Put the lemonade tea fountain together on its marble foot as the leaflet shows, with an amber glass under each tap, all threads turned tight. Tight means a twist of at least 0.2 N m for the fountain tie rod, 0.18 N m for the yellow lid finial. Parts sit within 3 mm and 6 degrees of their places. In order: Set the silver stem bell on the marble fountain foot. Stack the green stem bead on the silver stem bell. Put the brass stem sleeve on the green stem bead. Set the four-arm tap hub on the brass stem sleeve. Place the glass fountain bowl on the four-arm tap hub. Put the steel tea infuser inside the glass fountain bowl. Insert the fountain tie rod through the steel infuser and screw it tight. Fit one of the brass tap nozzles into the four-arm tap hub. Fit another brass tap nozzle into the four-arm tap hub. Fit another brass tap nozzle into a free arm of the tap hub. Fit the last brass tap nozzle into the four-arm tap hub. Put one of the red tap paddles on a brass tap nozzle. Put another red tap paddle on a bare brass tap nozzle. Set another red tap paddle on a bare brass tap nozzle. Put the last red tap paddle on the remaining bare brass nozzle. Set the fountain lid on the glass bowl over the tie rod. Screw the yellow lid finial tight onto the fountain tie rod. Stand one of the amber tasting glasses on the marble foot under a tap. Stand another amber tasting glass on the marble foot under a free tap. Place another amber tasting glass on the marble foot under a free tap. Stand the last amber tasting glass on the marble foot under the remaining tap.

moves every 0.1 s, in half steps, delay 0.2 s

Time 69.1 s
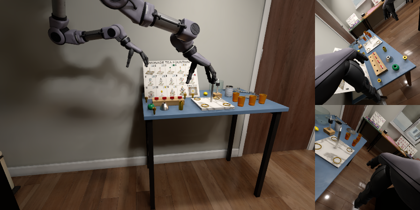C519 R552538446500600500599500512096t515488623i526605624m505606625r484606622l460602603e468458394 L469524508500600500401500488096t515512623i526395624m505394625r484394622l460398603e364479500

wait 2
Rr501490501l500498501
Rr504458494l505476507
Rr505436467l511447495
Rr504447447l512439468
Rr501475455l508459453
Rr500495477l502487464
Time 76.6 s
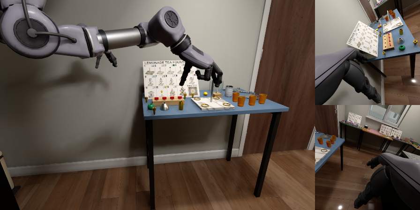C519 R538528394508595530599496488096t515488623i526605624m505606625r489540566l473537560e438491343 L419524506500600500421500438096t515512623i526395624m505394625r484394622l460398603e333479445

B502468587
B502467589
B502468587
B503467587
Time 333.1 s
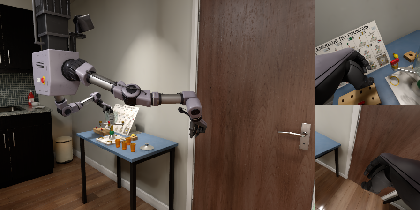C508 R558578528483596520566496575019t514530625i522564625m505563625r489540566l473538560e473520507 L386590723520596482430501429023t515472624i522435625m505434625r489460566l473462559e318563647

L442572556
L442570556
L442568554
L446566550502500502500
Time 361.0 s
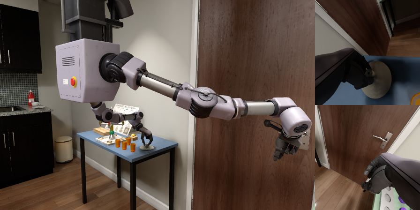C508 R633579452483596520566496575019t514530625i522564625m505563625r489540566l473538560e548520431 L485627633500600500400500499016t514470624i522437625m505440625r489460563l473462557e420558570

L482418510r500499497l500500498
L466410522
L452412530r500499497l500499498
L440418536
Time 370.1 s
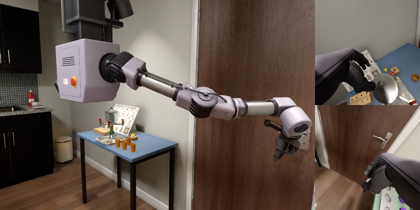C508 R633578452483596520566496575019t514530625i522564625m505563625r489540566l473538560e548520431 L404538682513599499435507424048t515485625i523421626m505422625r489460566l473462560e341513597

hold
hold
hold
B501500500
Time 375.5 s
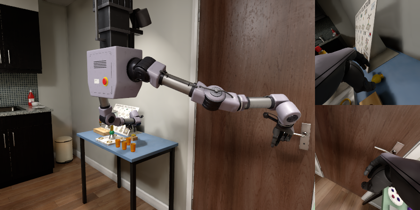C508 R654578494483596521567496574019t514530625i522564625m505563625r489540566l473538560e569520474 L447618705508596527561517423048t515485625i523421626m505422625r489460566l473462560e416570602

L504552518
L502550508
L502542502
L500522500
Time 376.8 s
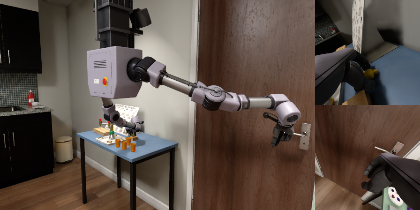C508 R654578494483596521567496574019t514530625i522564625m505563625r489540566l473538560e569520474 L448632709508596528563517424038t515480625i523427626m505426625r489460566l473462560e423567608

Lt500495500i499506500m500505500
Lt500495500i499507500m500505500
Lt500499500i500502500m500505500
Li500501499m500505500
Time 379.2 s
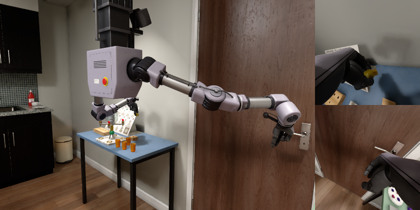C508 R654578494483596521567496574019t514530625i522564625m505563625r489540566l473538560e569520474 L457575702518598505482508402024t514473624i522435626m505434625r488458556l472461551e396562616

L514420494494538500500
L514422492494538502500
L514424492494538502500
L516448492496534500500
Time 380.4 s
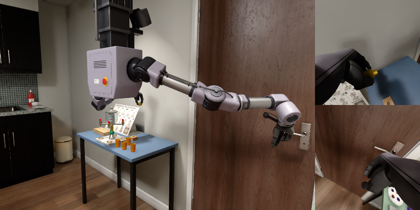C508 R654579494483596521567496574019t514530625i522564625m505563625r489540566l473538560e569520474 L464554696513598488432500427024t514473624i522435626m505434625r488458556l472461551e392548634

B494502500
B485506500
B475511500
B465516500
B456520500
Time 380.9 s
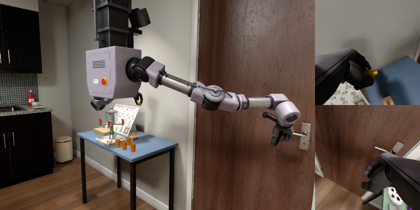C508 R652578493483596521567496574019t514530625i522564625m505563625r489540566l473538560e567520473 L462554695513598488432500427024t514473624i522435626m505434625r488458556l472461551e390548632

B447524500
B442526500
B439527500
B437527499
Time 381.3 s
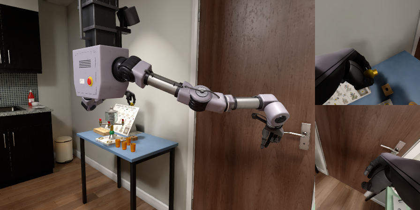C508 R634578486483596520567496574019t514530625i522564625m505563625r489540566l473538560e549520465 L444554688513598488432500427024t514473624i522435626m505434625r488458556l472461551e372548625

B437528499
B440527500
B444525500
B450522500
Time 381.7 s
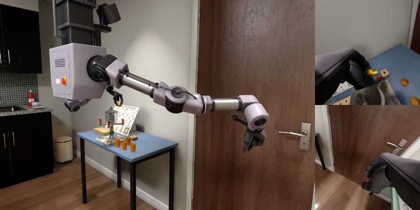C508 R608579474483596520567496574019t514530625i522564625m505563625r489540566l473538560e523520454 L418555676513598488432500427024t514473624i522435626m505434625r488458556l472461551e346548614

B456519500
B465515500
B475511500
B486506500
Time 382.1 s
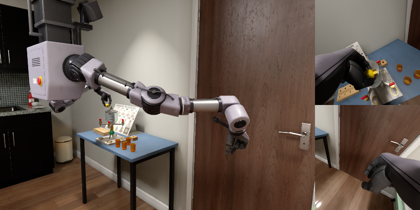C508 R584579464483596520567496574019t514530625i522564625m505563625r489540566l473538560e498520443 L394555666513598488432500427024t514473624i522435626m505434625r488458556l472461551e320548603

hold
hold
hold
hold
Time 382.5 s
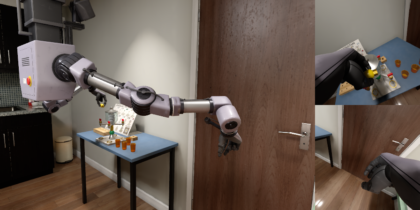C508 R579579462483596521567496574019t514530625i522564625m505563625r489540566l473538560e494520442 L389554664513598488432500427024t514473624i522435626m505434625r488458556l472461551e317548601

hold
hold
L502498502504500504500
L506498504508498510500
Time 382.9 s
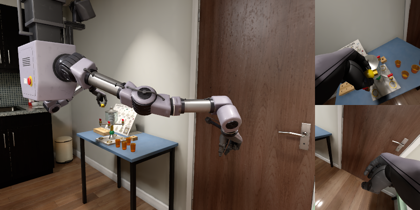C508 R579579462483596521567496574019t514530625i522564625m505563625r489540566l473538560e494520442 L390554664513598488432500427024t514473624i522435626m505434625r488458556l472461551e317548601

L512496506514496518500
L518494510518494524500
L520492510522494528500
L520492510524494528500
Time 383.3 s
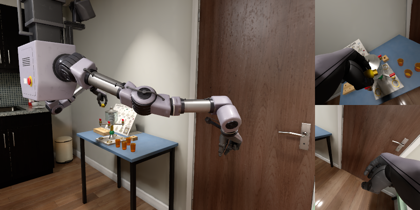C508 R579579462483596521567496574019t514530625i522564625m505563625r489540566l473538560e494520442 L390554665507600494433500426024t514473624i522435626m505434625r488458556l472461551e325551600

L520494510524494530500
L520494512524494532500
L520494512524494532500
L520496512524494532500
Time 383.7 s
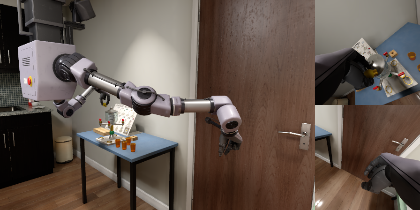C508 R579579462483596520567496574019t514530625i522564625m505563625r489540566l473538560e494520442 L394553668488599510436500423024t514473624i522435626m505434625r488458556l472461551e347555595

L520496510524494532500
L520496512524494532500
L520496512522494532500
L518496512522494532500
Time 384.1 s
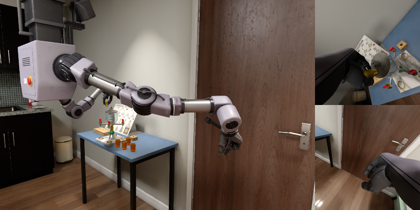C508 R579579462483596520567496574019t514530625i522564625m505563625r489540566l473538560e494520442 L397551671463589526440499420024t514473624i522435626m505434625r488458556l472461551e368555586

L520496512522494532500
L520496512522494532500
L518498514520494532500
L518498514520496530500
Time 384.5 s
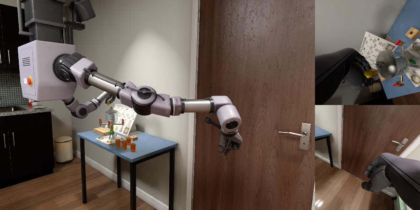C508 R579579462483596520567496574019t514530625i522564625m505563625r489540566l473538560e494520442 L400550674445576536444499417024t514473624i522435626m505434625r488458556l472461551e375554582

L518498514520496532500
L518498514520494532500t504478493r500499499l500499500
L516500514520494530500
L514502512518496528500
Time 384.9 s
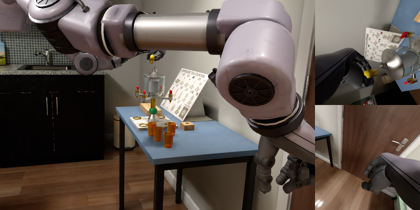C512 R548550353495596526594496534019t514530625i522564625m505563625r489540566l473538560e463492376 L496520626458555572413499450024t514473624i522435626m505434625r488458556l472461551e429524551

L513512502522498511500
L507522501512498505500
L503518501
L501508502
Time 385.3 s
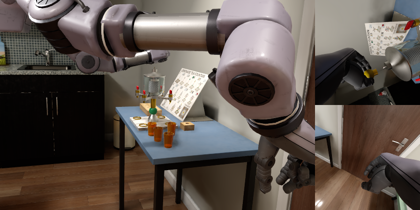C512 R548550353495596526594496534019t514530625i522564625m505563625r489540566l473538560e463492376 L499520627451535580415500447024t515473624i522435626m505434625r488457555l472460551e431523550

hold
hold
hold
hold
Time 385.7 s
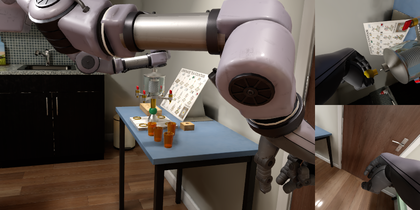C512 R548550353495596526594496534019t514530625i522564625m505563625r489540566l473538560e463492376 L500523627450533580415500447024t515473624i522435626m505434625r488457555l472460551e430523550

hold
L500502500
L500506500498500496500
L500510500496500493500
L500510500
L500512500
L500512500
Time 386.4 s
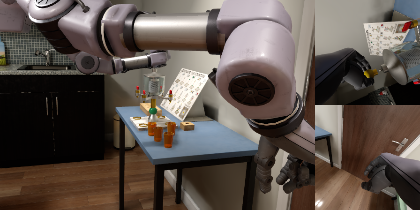C512 R548550353495596526594496534019t514530625i522564625m505563625r489540566l473538560e463492376 L500524627451535579415502447024t515473624i522435626m505434625r488457555l472460551e430523550

L500512500
L500512500
hold
L500504500
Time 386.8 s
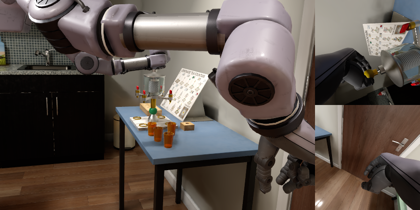C512 R548550353495596526594496534019t514530625i522564625m505563625r489540566l473538560e463492376 L500527627451536579415502447024t515473624i522435626m505434625r488457555l472460551e429524550

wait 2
Lt501486497i499509498m500506498
Lt500498500i500501500m500501500
Lt500501500i500499500m500499500
hold
Lt501500500i500499500m500499500
Lt501500500i500499500m500499500
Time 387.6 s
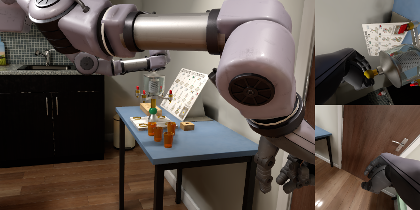C512 R548550353495596526594496534019t514530625i522564625m505563625r489540566l473538560e463492376 L500528627451536579415502447028t514476625i522433626m505433625r488457555l472460551e429524550

Lt501503500i500496500m500496500
L500500500499500498500t500507499i501491499m500492500r500502504l500502503
L500498500495498496500i501492499r500501505l501502505
L502496499489494492500t500503500m500496500r500500507l501502506
L504492498482490487500i500499500r500501506l500501505
L506488499477486483500r500501505
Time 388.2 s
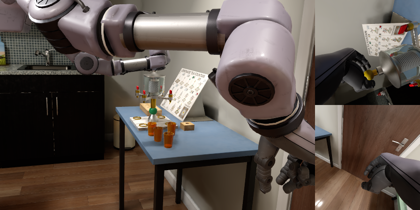C512 R548550353495596526594496534019t514530625i522564625m505563625r489540566l473538560e463492376 L500528627451539578416503446042t515482624i523425625m505425625r488458559l473462555e430523551

L504486500473484480500r500502504l500500502
L503488501473482480500
L502488504474482478500l500500501
L502488504474482478500
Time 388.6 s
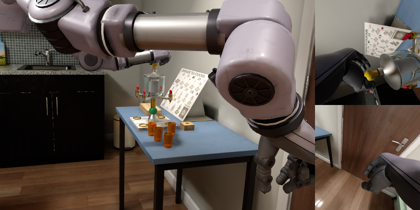C512 R548550353495596526594496533019t514530625i522564625m505563625r489540566l473538560e463492376 L500526626450555567421503439042t515481625i523425625m505425625r489459565l473462558e434520552

L501488506475482475500
L499490507476484477500
L497492506478484476500
L495494507477484474500
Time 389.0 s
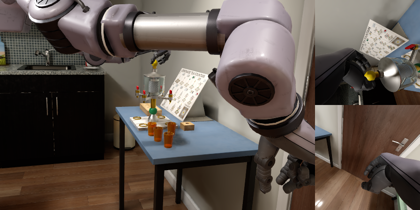C512 R548550353495596526594496534019t514530625i522564625m505563625r489540566l473538560e463492376 L501525627454576546431502427041t515481625i523425625m505425625r489460566l473462559e438514557

L493496508478484473500
L493498508478484473500
L493500508480482472500
L493500508480482472500
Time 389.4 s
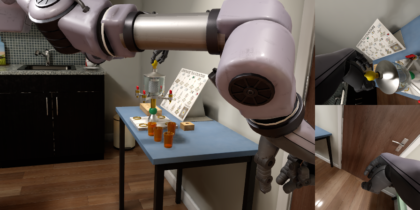C512 R548550353495596526594496534019t514530625i522564625m505563625r489540566l473538560e463492376 L500524627463588530439502420041t515481625i523425625m505425625r489460566l473462559e437513561

L490502508483484473500
L490504508482484471500
L491506505484484470500
L493506504486484474500
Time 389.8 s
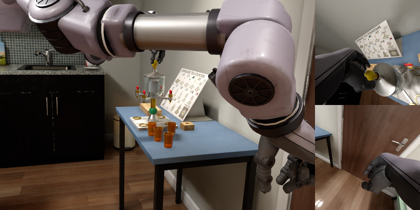C512 R548550353495596526594496533019t514530625i522564625m505563625r489540566l473538560e463492376 L499525628479597513450501413041t515481625i523425625m505425625r489460566l473462559e434514566

L495506503488488479500
L496504502492492486500
hold
hold
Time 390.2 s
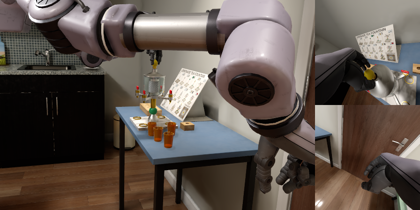C512 R548550353495596526594496534019t514530625i522564625m505563625r489540566l473538560e463492376 L499526629497600501460500408041t515481625i523425625m505425625r489460566l473462559e429518569

hold
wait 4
L501502502t500496500i500504500m500504500
L501502502502502499500t500494500i499505500m500505500
Li499505500m500505500
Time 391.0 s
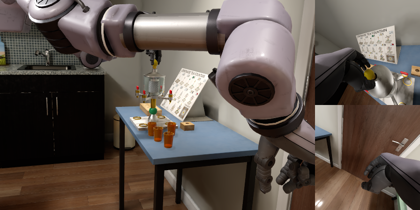C512 R548550353495596526594496534019t514530625i522564625m505563625r489540566l473538560e463492376 L499526629500600500461500408041t515481625i523425625m505425625r489460566l473462559e429518570

L500500500500502500500t500495500i499506500m500505500
Lt500495500i499506500m500505500
L501500502500508500500t500499500i499506500m500505500
L500500500500540500500i499506500m500505500
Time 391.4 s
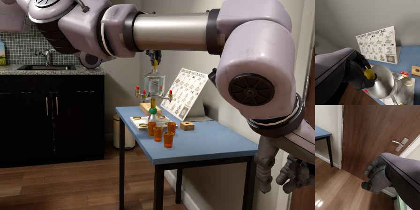C512 R548550353495596526594496534019t514530625i522564625m505563625r489540566l473538560e463492376 L499526629500600500460500408030t515476625i522431626m505431625r489460566l473462559e428519570

L500500500500576500500i500501500m500505500
L498500501500596500500t500493498i500503499m500502499
L497500499500600500500t500485497i500506498m500504498r500499498l500500498
L499500498499604498500t501478494i499510497m500506497r500500497
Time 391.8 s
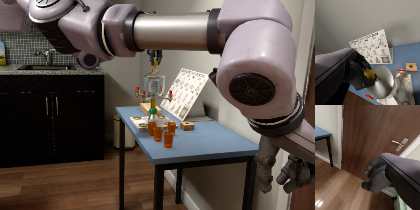C512 R548550353495596526594496534019t514530625i522564625m505563625r489540566l473538560e463492376 L499527629500600500430500429026t516477625i522435626m505436626r489460566l473462559e421520577

L500498500499606498500m500508497l500500497
L500498500499604498500t501479494i499511497r500500497
L500498500499606498500t501480494r500500497l500500498
L500498500497604499500l500500498
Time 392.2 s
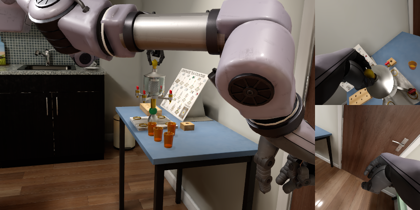C512 R548551353495596526594496534019t514530625i522564625m505563625r489540566l473538560e463492376 L499527629499600501401500484023t515474625i522435626m505436625r489460564l473462557e415517588

L500498500498602501500r500500497l500500498
L501498502500592500500
L501498502499580498500r500499497l500499498
L500498500499568498500
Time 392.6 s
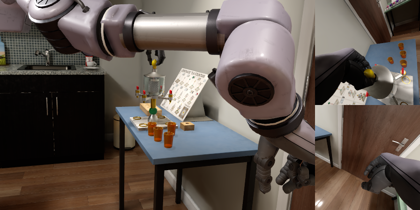C512 R548551353495596526594496534019t514530625i522564625m505563625r489540566l473538560e463492376 L498527628499600500417499555023t515474624i522435626m505436625r489460560l473462555e422503596

L500498500500542500500
Lr500499498l500499498
hold
hold
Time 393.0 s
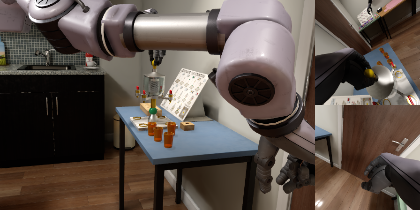C512 R548550353495596526594496534019t514530625i522564625m505563625r489540566l473538560e463492376 L498527629501600499450501587023t516473624i522435626m505436625r488459558l473461553e433486596

hold
hold
L502496499
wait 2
Lt500486497i499508498m500506498r500499500l500499500
Lt500496499i500502499m500502499r500499500l500499500
Lt500501500i500499500m500499500r500501500l500501500
L503498501500498500500r500501500l500501500
Li500499500m500499500
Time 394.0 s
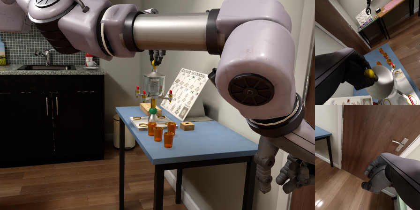C512 R548550353495596526594496534019t514530625i522564625m505563625r489540566l473538560e463492376 L498527628500600500451500587025t515475625i522435626m505435625r488457556l472460551e434485595

L501498502500492500500t500500499i500499500m500499500
L501500502500468500500t500502500i500496500m500496500
L500502500500442500500t500506500i501491500m500493500r500501503l500501503
L499502498500426500500i501493500m500493500r500501505l500501505
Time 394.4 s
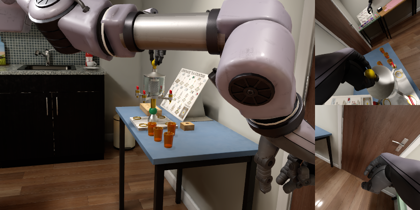C512 R548550353495596526594496533019t514530625i522564625m505563625r489540566l473538560e463492376 L499526629500600500447500585028t516477624i522433626m505434626r488458556l472461551e433486596

L499500498500410500500t500503500i500496500r500501508l500501505
L500500500500394500500t500499500r500501506l500501505
L500502500499388498500r500500505
L502502499499386498500l500500503
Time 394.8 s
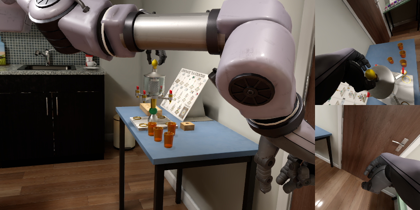C512 R548550353495596526594496534019t514530625i522564625m505563625r489540566l473538560e463492376 L499526629500600501409499541040t515482625i523426626m505427626r489460562l473462556e421505596

L502500499499384498500
L501500502500384500500
L501500502501388502500
L501500502501386502500
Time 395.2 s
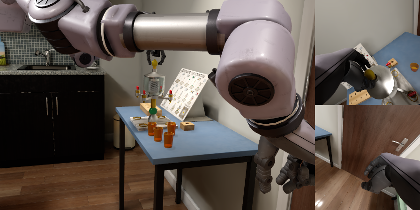C512 R548550353495596526594496533019t514530625i522564625m505563625r489540566l473538560e463492376 L499526629501600499408500461039t516480625i523426626m505426626r489460566l473462559e416518586

L502500499501388502500
L502500499501386502500
L502500499499386503500
L500500500499386503500
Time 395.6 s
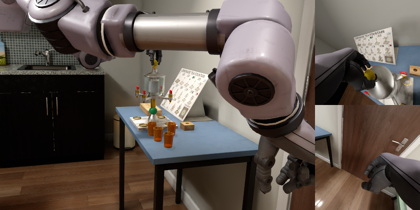C512 R548550353495596526594496533019t514530625i522564625m505563625r489540566l473538560e463492376 L499526629501600499465500406039t516480625i523426626m505426626r489460566l473462560e427519571

L500500500500384504500
L499498498500396504500
L499496498501438502500
L497498499501476502500
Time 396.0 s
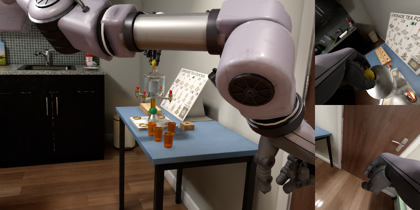C512 R548550353495596526594496533019t514530625i522564625m505563625r489540566l473538560e463492376 L499527629501600500545499410039t516480625i523426626m505426626r489460566l473462560e441505567

L497502499
hold
Lt499497500i500504500m500503500
L500500500500502500500t499494500i499507500m500506500
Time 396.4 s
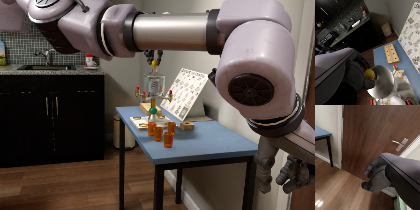C512 R548550353495596526594496534019t514530625i522564625m505563625r489540566l473538560e463492376 L498526629500600500561500421039t516480625i523426626m505426626r489460566l473462560e446496568

Li499507500
L500502500500502500500t500495500i499508500m500506500
Lt500500499i499508500m500506500
L500500500500502500500i499508499m500506499
